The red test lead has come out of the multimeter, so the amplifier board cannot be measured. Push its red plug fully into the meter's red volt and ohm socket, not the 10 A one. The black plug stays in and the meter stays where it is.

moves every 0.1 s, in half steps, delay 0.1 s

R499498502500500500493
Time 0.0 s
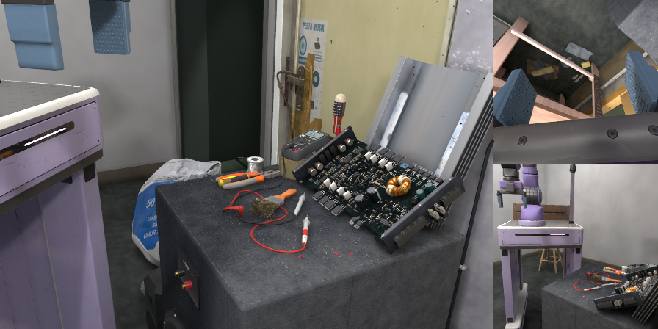C522 R462516351500600500527501596094e402385381

R502508514500510500500
R506522531500522500493
R513534544500536500500
R519540556500548500493
R522546566500558500500
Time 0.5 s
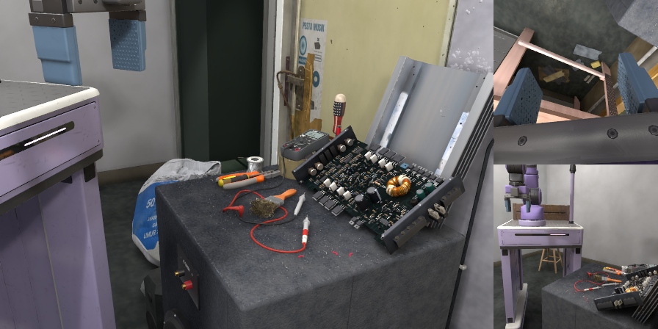C522 R464521358500600500546500589073e407386381

R523552570500564500492
R524554573500564500500
R524556573500564500493
R524554573500564500500
R524554573500566500493
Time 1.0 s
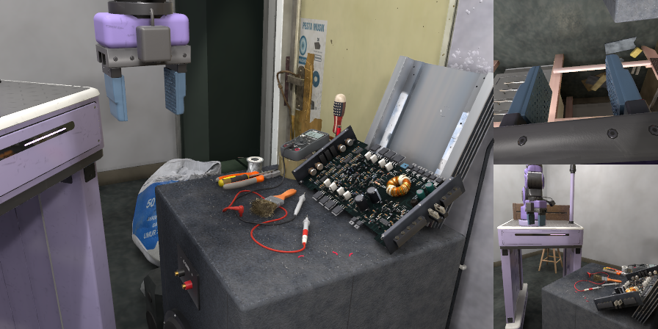C522 R471537377499600500588501547058e425392389

R524554573500566500500
R525554571500566500493
R527554572498566499500
R524554573498564499492
R524556573501564498500
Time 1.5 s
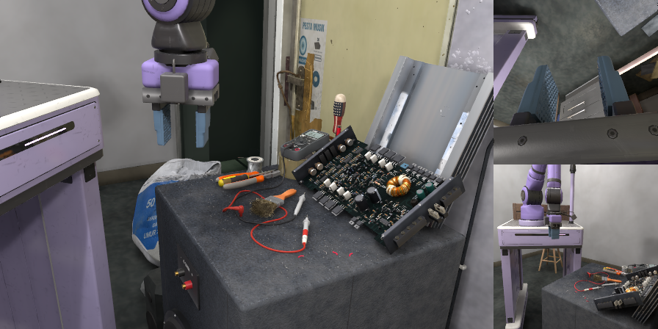C522 R479552397499600500599501486036e442403406

R524556573501566498493
R525554571500564500500
R525556571500564500493
R523558570500564500500
R523558570500566500500
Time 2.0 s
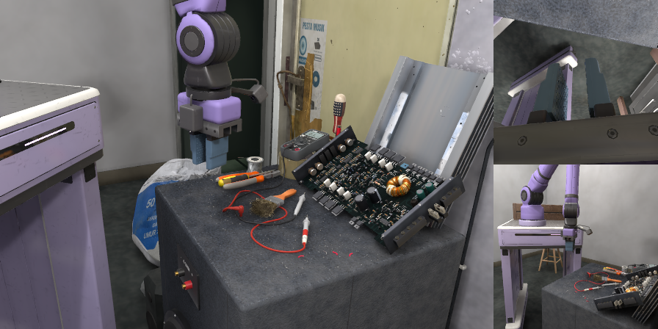C522 R486568417499600500572501431022e453418426

R523560567500566500500
R522562566500564500500
R521560560500560500500
R517556555500556500500
R515550542500548500500
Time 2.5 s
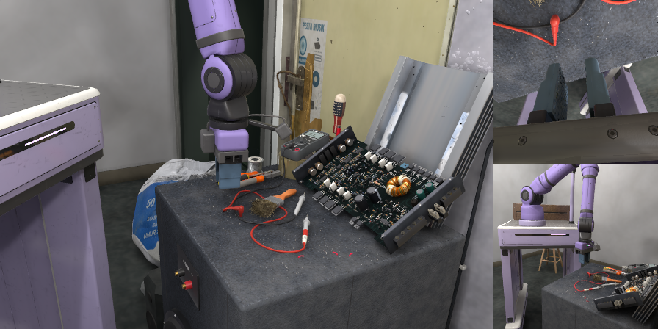C522 R493587436498600501515501401022e458440451

R511542532501534498500
R506526518501522498500
R501510508
hold
hold
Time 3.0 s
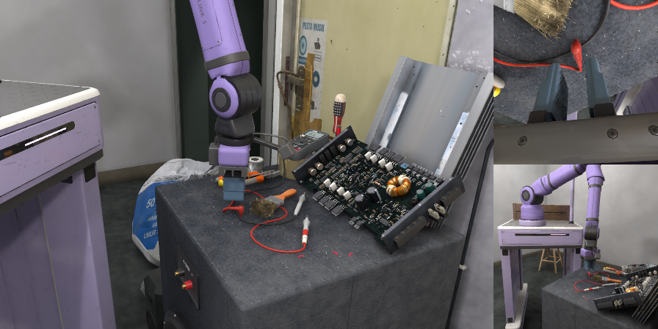C522 R495594441499600501497501400022e459447456

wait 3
R497496497
hold
hold
R498500499
R503514497
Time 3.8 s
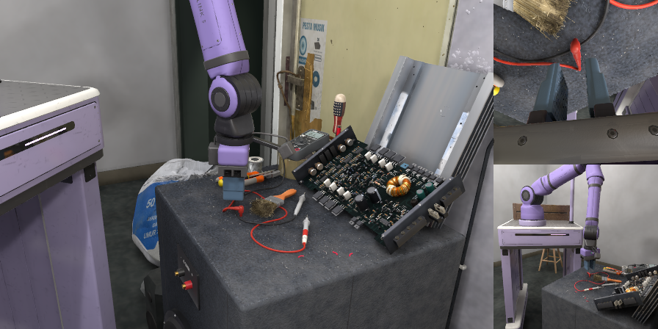C522 R495594440499600501497501400022e459447456

R507530495502500501500
R504534495
R500526500
R497514500
hold
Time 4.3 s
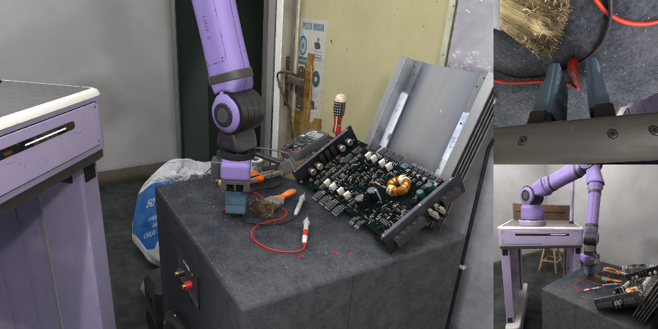C522 R496601440498600502497502400022e463453454

hold
R498498499500500500478
R498498499
hold
hold
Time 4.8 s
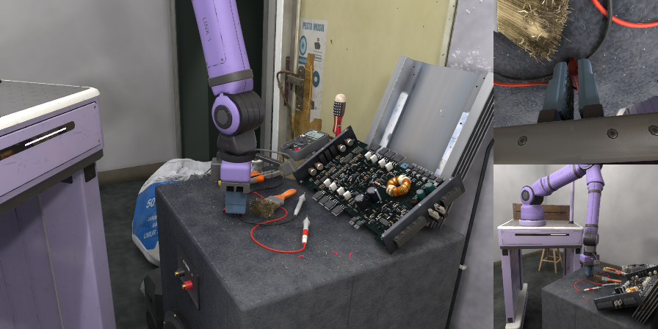C522 R496601440498600502497502400009e463453454

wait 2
R500480503501486498500
R503462505503472497500
R505454509504462495500
R507454513504454495500
R515454520504446495500
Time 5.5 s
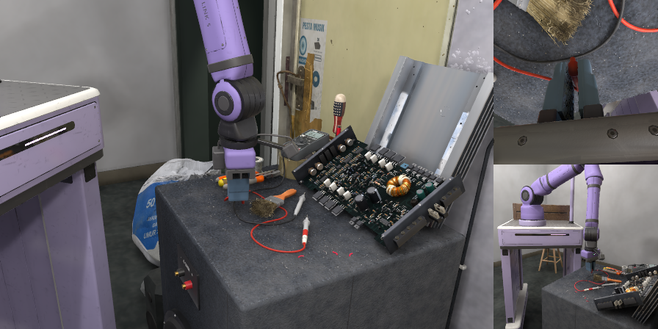C522 R497594441500600504520504402009e462447451

R522454528502444494500
R524460534503442493500
R526468538503442493500
R530476539502444491500
R532478543502442491500
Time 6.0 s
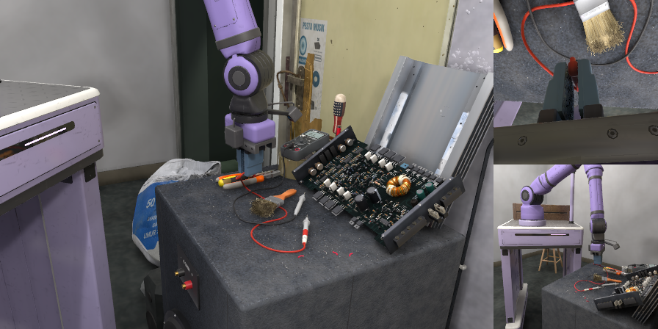C522 R504584450503600507567503426009e459439449

R532480543503442490500
R532478543503444490500
R530478542500444490500
R529480544500442490500
R530482542502444488500
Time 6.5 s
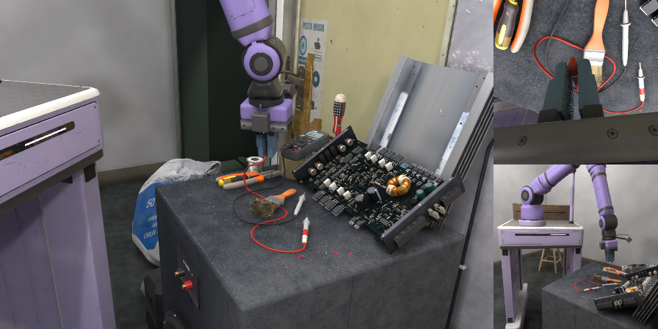C522 R514578463507599511597496478009e459438447

R532484543500444487500
R533486545500444487500
R533492545499444489500
R535496543497444488500
R531500545498446486500
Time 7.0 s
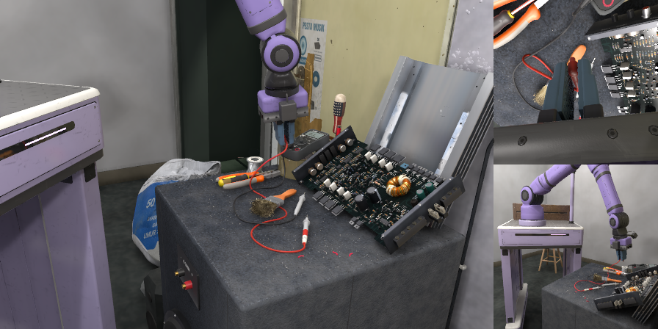C522 R523576475511598515594485531009e461441447

R529504541498450486500
R525508536499456489500
R522508530499466492500
R517510524499480494500
R510504516500490497500
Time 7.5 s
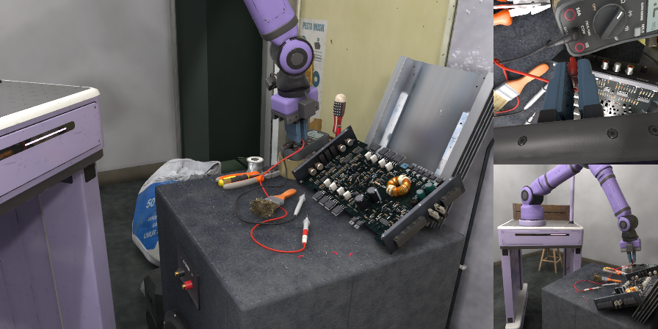C522 R530578484514597518576478561009e465446446

hold
hold
hold
R498504499
R501510498
R501512498
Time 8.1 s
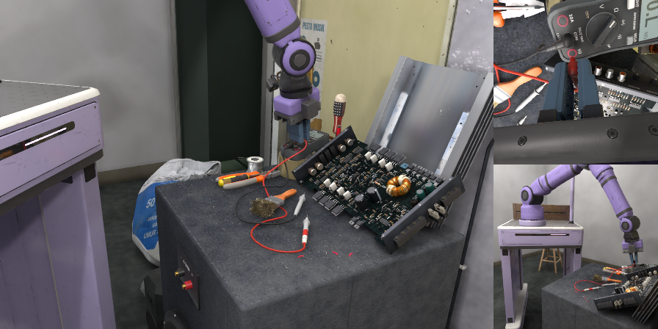C522 R531579485514597518574478563009e465449447

R500508500
R499506502
R499504502
R498504499
R498506499
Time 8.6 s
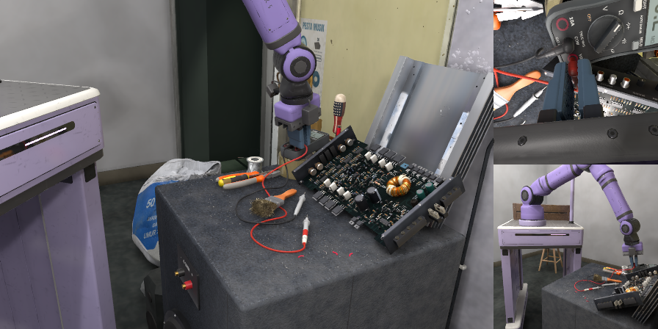C522 R532582485514597518574478563009e466451447

R498506499
R497504500
R497504500
R497502500498500499500
hold
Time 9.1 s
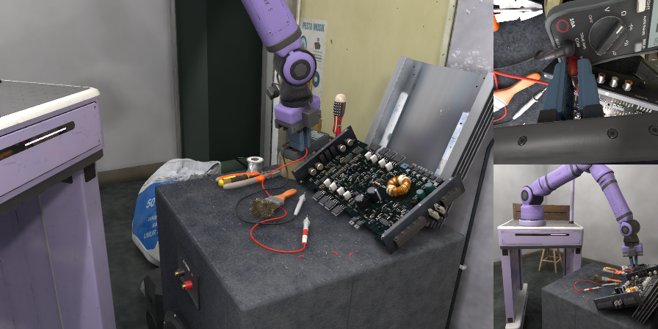C522 R532583485514597519574477563009e467452447

hold
R496504502
R496508502
R496512502
R495514503
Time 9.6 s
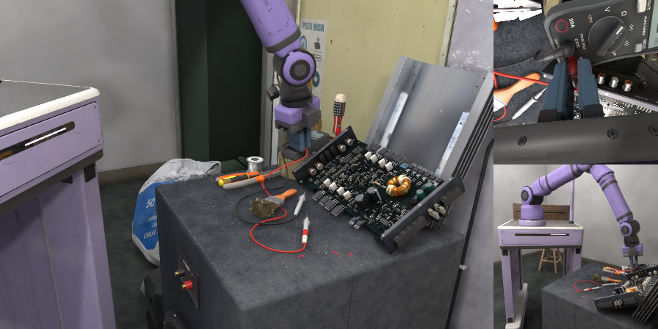C522 R532584485514597518574477563009e467453448

R495518503
R495520503
R498498499500500500500
R497498500
hold
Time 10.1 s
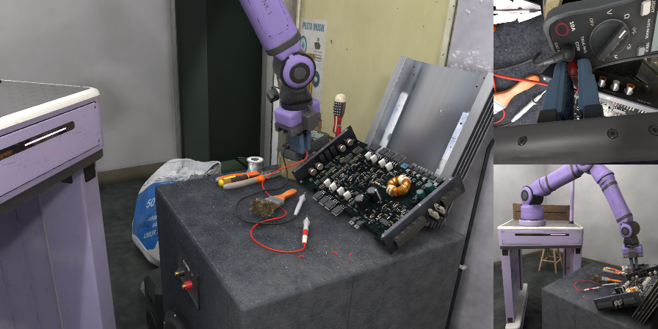C522 R532585485515597518574477563009e467454448

hold
hold
hold
R496498502502500501510
R496496502502500501507
R497494500
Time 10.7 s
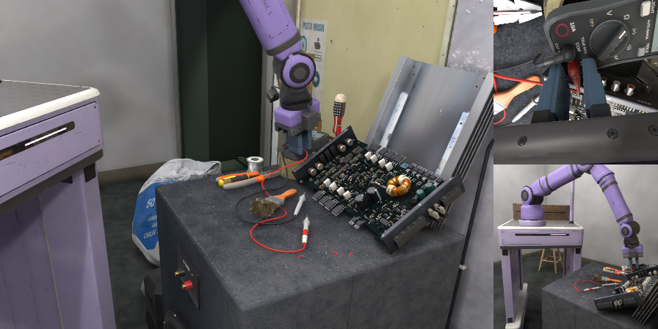C522 R532585486514597518574477563018e467454448

hold
R497492497
R497478495
R493458492
R492438491
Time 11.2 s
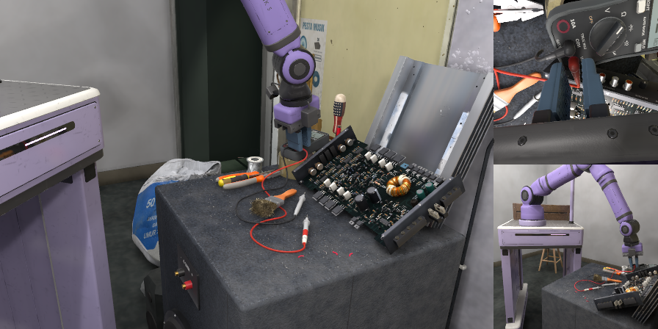C522 R531582485514597518574477563016e467452448

R492430491
R493436492
R495448493
R497470495
R497488497
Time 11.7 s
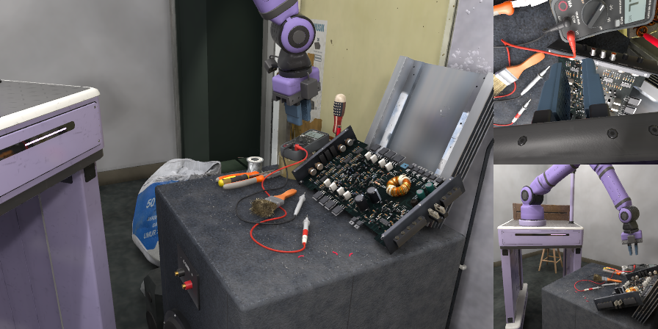C522 R530566483514597518574477563016e461439445

hold
hold
hold
hold
hold
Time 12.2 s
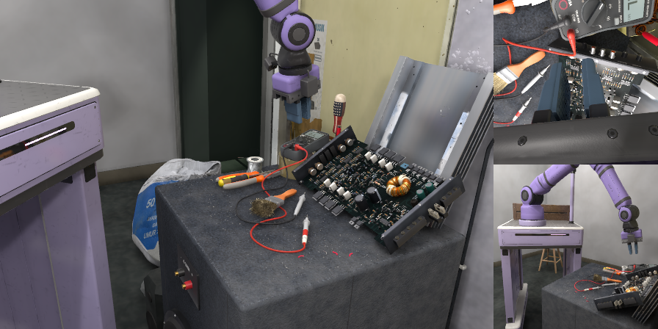C522 R530566483514597518574477563016e461438444

hold
hold
hold
hold
hold
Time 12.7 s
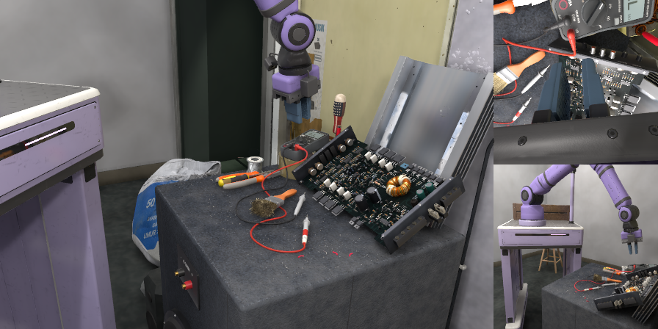C522 R530566483514597518574477563016e461438444

done
